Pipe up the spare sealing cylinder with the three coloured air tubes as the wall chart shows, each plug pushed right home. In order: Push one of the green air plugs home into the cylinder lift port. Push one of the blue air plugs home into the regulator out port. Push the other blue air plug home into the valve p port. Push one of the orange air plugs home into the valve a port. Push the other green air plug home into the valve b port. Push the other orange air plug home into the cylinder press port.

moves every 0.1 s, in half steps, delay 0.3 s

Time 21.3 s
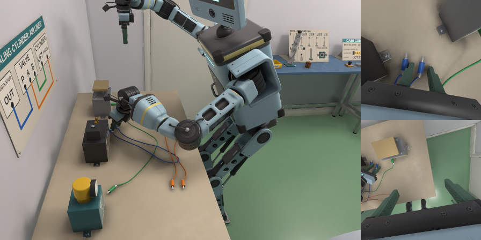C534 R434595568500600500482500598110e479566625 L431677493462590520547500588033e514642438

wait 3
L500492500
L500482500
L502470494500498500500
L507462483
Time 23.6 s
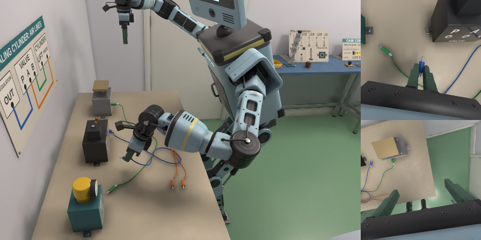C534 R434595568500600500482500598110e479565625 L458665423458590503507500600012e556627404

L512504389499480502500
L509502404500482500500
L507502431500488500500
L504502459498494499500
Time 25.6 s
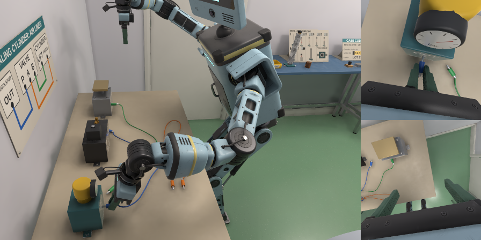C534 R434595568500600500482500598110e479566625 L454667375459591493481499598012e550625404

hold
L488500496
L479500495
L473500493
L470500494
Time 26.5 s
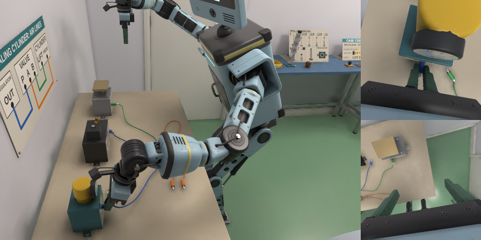C534 R434595568500600500482500598110e479566625 L452667374460592493482499598012e544625407

L501500498498500503500
L503498500499500502500
hold
hold
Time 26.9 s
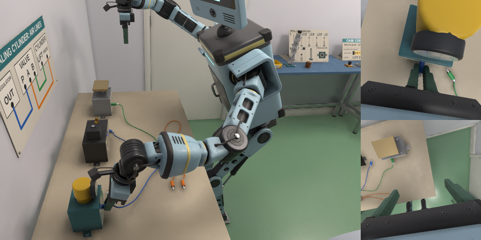C534 R434595568500600500482500598110e479566625 L452667374461592493481500598012e544625407

hold
L500498500502500501521
hold
hold
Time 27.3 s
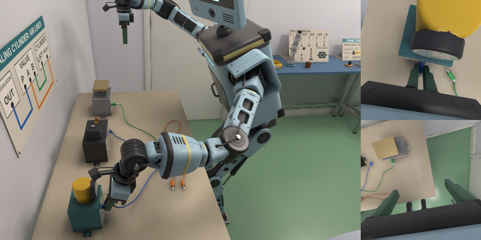C534 R434595568500600500483500598110e479566625 L452667374461592493481500598012e545625406

hold
L500502500
hold
hold
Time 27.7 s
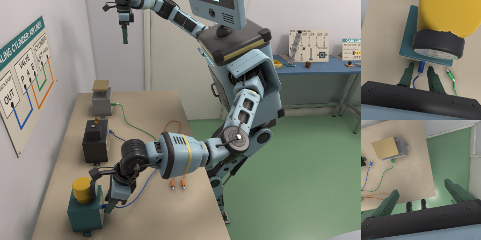C534 R434595568500600500482500598110e479565625 L452667374460591493481499598033e545625406

hold
L503492502
L508480503
L513466506
L516454516500502500507e521480488
L509452539498506499500e520480489
L498458565500508500515
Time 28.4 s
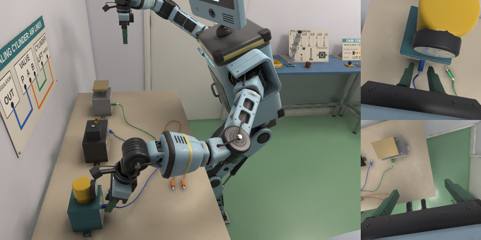C534 R434595568500600500482500598110e479566625 L453665374460591493481499598033e546624406

L487466594500512500500
L481472614500514500513
L474476624500516500500
L473476625500516500512
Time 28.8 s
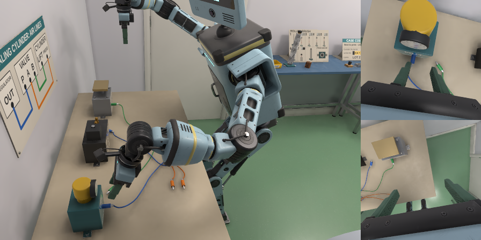C534 R434595568500600500482500598110e479565625 L454655383460591494485500599052e550621403

L474476626502516501500
L474478626502518501508e453504521
L474486626500518500500e447504526
L473494625500516500500e443510533
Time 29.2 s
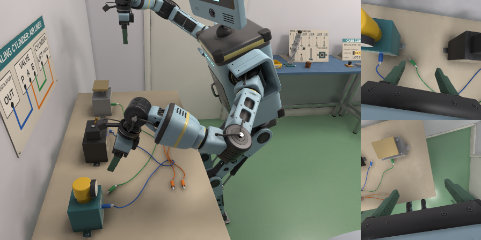C534 R434595568500600500482500598110e479565625 L449649409459591498496500600076e545623406

L474504626500516500500
L474512626502516501500
R500498500 L474516626502516501500
L472518627500516500500
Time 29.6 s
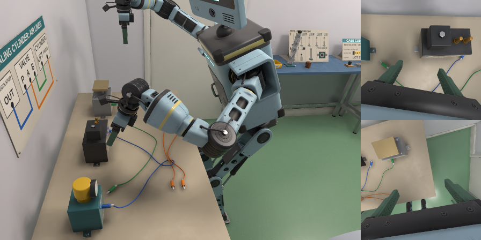C534 R434595568500600500482500598110e479565625 L443646437459591503509500600084e534625411

L472520627500518500500
L473520621502516501500
L474524602502512501500e456508555
L475530580500510500500
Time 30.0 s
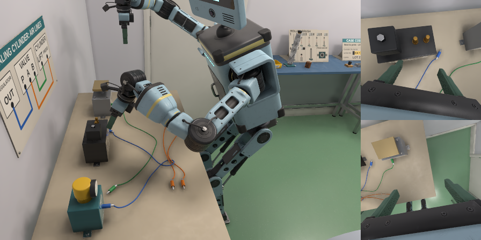C534 R434595568500600500482500598110e479565625 L438649466459591509521500598084e520629423

L475536549500508500500
L478540521
L485532504
L490520500
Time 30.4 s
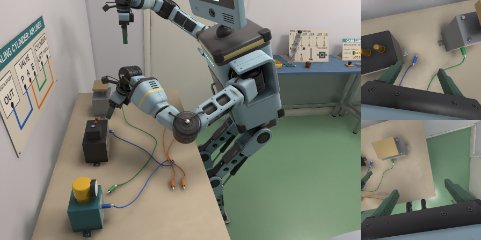C534 R434595568500600500482500598110e479565625 L432654489460591513531500595084e510631436

L496508499
L498502499
hold
hold
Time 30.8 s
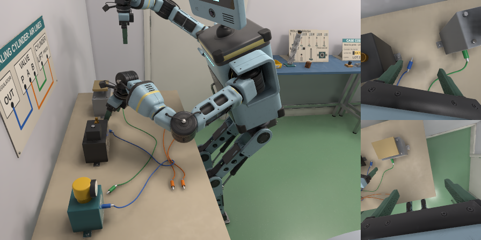C534 R434595568500600500482500598110e479565625 L428661492460591514533500595084e509634439

L498508499500496500500
L500516497500490500496
L498530496500484500500
L496540495500478500497
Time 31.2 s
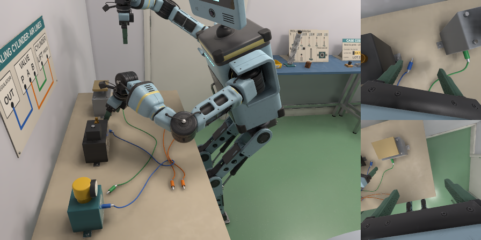C534 R434595568500600500482500598110e479565625 L428662491460591514532500595084e509634439

L499544494500478500500
L499542494500482500500
L500536497500488500500
L498528499
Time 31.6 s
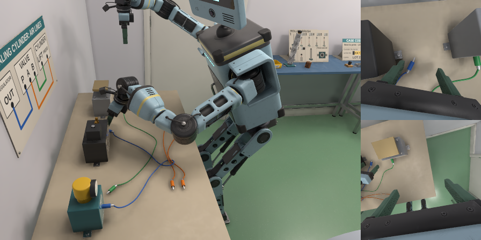C534 R434595568500600500482500598110e479565625 L427669491459591508519500598077e510637440

L500520500500498500500
L500512500
hold
L500502500
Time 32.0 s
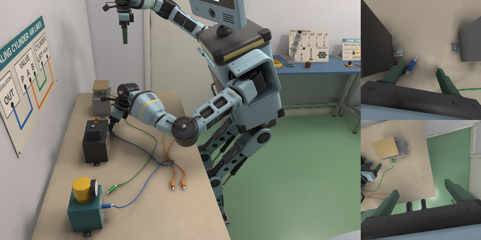C534 R434595568500600500482500598110e479565625 L427676490458591505512500599077e511641442

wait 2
L500502500
L500504500500500500460
L500504500500500500460
L500502500500500500460
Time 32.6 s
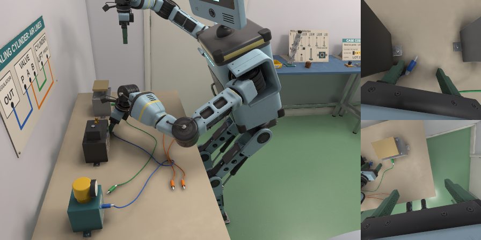C534 R434595568500600500482500598110e479565625 L427677490458591505512500599077e511642442

L499502502500500500460
L499502502500500500460
L500502503502500501468
hold
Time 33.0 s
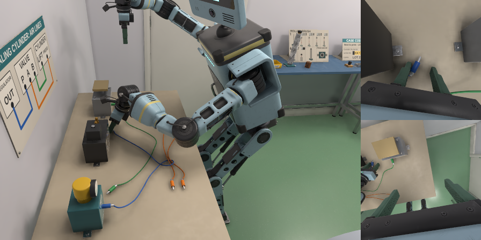C534 R434595568500600500482500598110e479565625 L427678490458591505511500599039e511642442

hold
L500500500
L500494500
L501484498
L503470495
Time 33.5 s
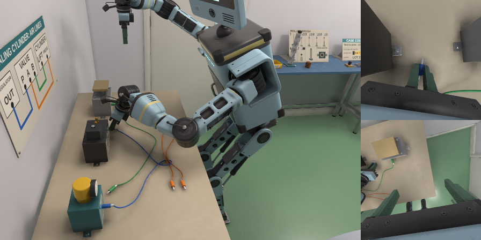C534 R434595568500600500482500598110e479565625 L427678490457590505511500599012e512642442

L510462490500498500500
L524460473498494499500e509482470
L538464453498490499500e522484455
L553472435500486500500e543494442
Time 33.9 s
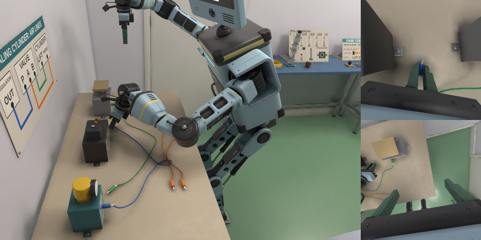C534 R434595568500600500482500598110e479565625 L428674490457590505511500599012e511641441

L565480419500482500500e559498434
L566486407501480498500e566494431
L558488404501480498500e568488435
L545492405500482500500
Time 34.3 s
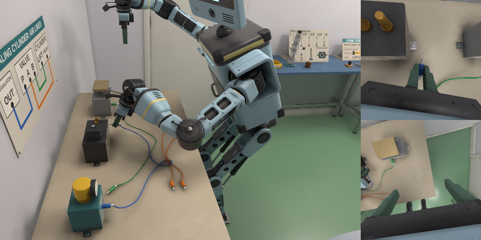C534 R434595568500600500482500598110e479565625 L436666480457590502504500600012e517638432

L532498413500484500500
L516508433498486499500
L504512456500490500500
L499514477
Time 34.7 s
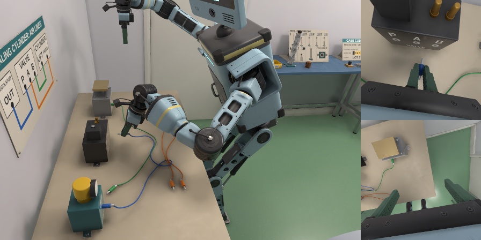C534 R434595568500600500482500598110e479565625 L448664459457590496489500599012e532636418

L495512489
L496508499
hold
hold
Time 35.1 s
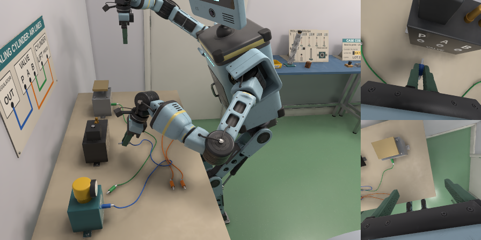C534 R434595568500600500482500598110e479565625 L450666448458590493482499598012e538635413

L500500500
L498500499
L492500494
L484500488498500499500
L477500484
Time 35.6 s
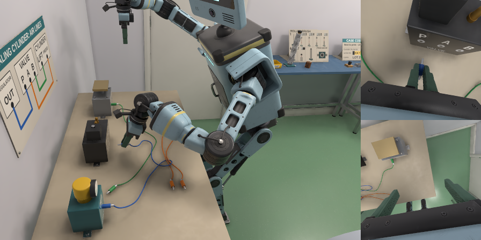C534 R434595568500600500482500598110e479565625 L450667448458590493482500598012e538636414

L473500483
L473498486501500498500
L478498489
L480500493
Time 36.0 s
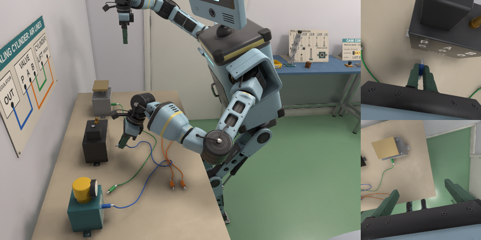C534 R434595568500600500482500598110e479565625 L447667446458591492482500598012e536635415

L483500496
L487500498
L491500499
L494500498
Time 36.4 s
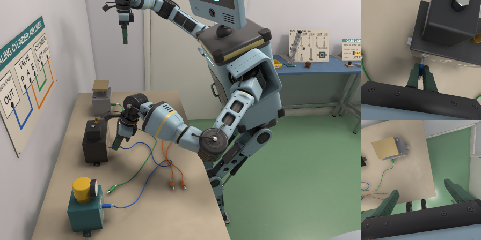C534 R434595568500600500482500598110e479565625 L441667443459591493482500598012e532635417

hold
hold
L487500498
L478500497
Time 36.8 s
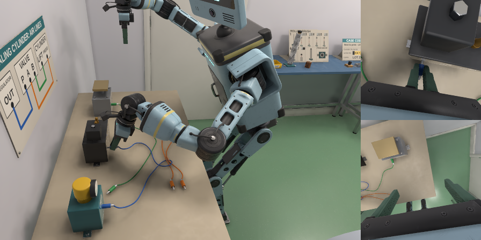C534 R434595568500600500482500598110e479565625 L440667443459591493482500598012e531635417

L475500494
L470500494
L475502494499498504500
hold
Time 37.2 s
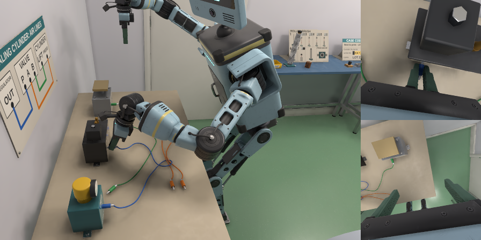C534 R434595568500600500482500598110e479565625 L438667443460591493482500598012e529635418

hold
L491500496499500504500
L501500498499500502500
L503500500
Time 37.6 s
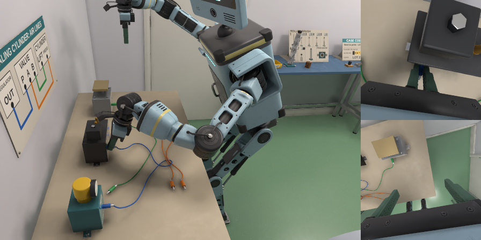C534 R435595568500600500482500598110e479565625 L437667443461592493482500598012e528635419

hold
hold
hold
L500500500500500500521
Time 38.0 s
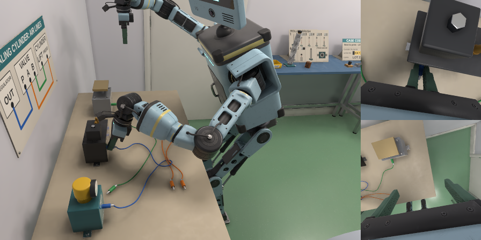C534 R433595568500600500483500598110e479565625 L437667443461592492482500598012e529635419

hold
hold
hold
hold
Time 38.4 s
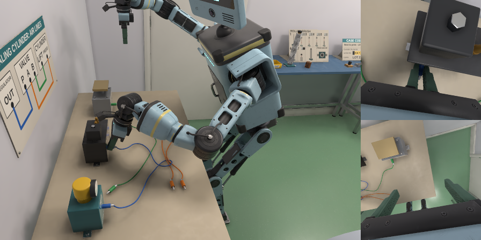C534 R434595568500600500482500598110e479565625 L437667443461592492482500598014e529635419

hold
L506500502500500503500
L510500503499500504468
hold
hold
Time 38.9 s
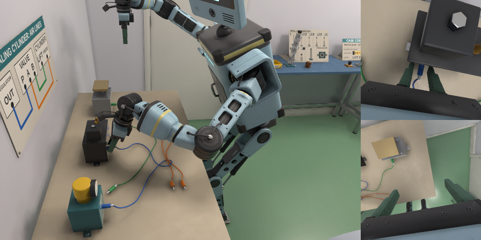C534 R434595568500600500482500598110e479565625 L437667443461592492482500598033e529635419

hold
hold
hold
L493500500
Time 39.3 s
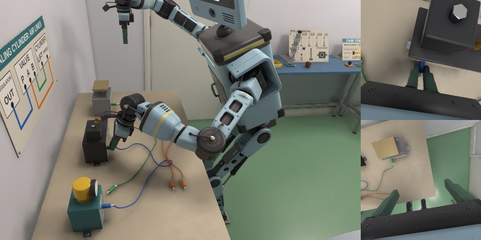C534 R434595568500600500482500598110e479565625 L439667443459591492482500598012e531635418

L485500497
L479500495
L475500494
L473500493
hold
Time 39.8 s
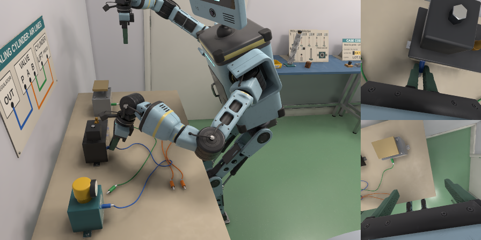C534 R434595568500600500482500598110e479565625 L439667443460591492482500598012e530635418

hold
L488500496501498506500e505494493
L501498498500498503500
L503498500
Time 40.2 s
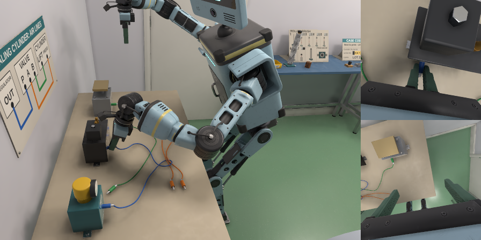C534 R435595568500600500482500598110e479565625 L439667443462592493482501598012e529635419

hold
hold
hold
L500498500499500502521
